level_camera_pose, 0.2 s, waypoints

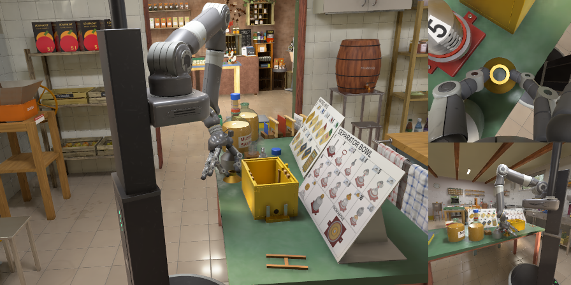R 50 588 1353, 33 83 -46, -81 0 -58, 33, tips 0 -29 176, 30 124 157, 0 27 178, -30 124 157. Base. Camera 629, -1 32 95, 100 4 0
R513647588533583454419500442033t500500500i500500500m500500500r500500500 B500500500

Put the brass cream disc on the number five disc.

R513646588532583454418500443016t500506498i500493506m500489496r500491508 B501500500
